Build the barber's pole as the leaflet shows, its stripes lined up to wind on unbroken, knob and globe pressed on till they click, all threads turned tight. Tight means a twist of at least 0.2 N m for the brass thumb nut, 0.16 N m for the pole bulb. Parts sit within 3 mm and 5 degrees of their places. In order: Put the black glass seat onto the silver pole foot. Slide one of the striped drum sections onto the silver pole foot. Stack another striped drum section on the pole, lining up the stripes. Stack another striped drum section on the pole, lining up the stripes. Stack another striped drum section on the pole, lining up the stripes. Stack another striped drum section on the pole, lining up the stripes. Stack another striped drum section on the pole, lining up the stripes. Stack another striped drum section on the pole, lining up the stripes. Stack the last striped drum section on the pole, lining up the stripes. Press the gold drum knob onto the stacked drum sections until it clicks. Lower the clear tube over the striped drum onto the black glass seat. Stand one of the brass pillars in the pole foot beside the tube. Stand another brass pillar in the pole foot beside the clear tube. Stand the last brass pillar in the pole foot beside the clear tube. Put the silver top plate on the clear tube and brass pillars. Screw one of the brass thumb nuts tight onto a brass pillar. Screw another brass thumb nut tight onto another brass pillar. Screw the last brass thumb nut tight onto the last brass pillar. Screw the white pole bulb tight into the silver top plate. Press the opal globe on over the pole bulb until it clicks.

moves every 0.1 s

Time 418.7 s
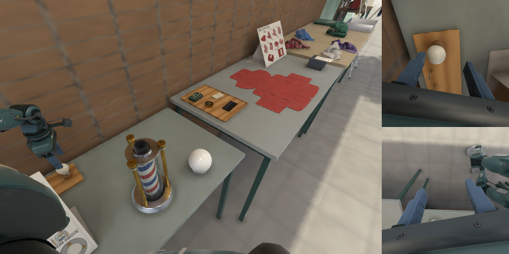C541 R601565270500600500454500411064e604482201 L376640360500600500551500414064e382550292 E522541

L487512505500472500500
L493505503500485500500
hold
hold
hold
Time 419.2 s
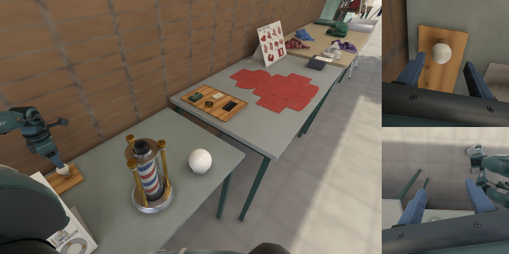C541 R601565270500600500454500411064e604482201 L374642361501600500567500426064e383554294 E522541

L496511500500500501497
L492521500500501501496
L494526500500501501497
L497524500
L500524499500500500497
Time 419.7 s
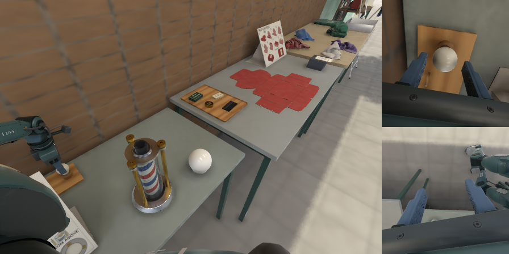C541 R601565270500600500454500411064e604482201 L372653361499600500566500425055e386560297 E522541

L500523500
L500515500
hold
hold
L500499500500500500497
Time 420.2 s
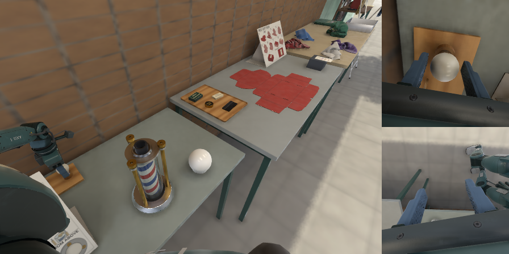C541 R601565270500600500454500411064e604482201 L371658361500600500566500425052e389565298 E522541

L500500500
L500500500500500500497
hold
L500500500500500500497
hold
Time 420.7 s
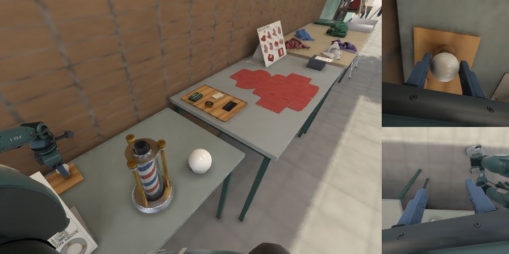C541 R601565270500600500454500411064e604482201 L371658361500600500566500425046e389565298 E522541

L500500500500500500497
hold
L500500500500500500497
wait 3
L500490500
L502478500
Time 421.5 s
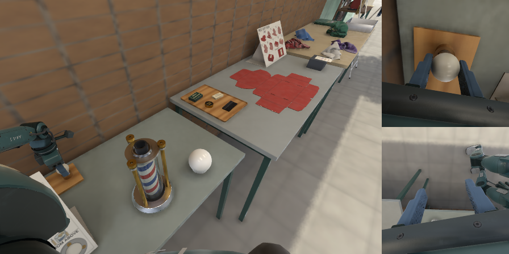C541 R601565270500600500454500411064e604482200 L372657361500600500566500425042e388564298 E522541

L509464498501503500500
L519456496500507500500
L529452494500510500500
L538451493500513500500
L541451492499514500500
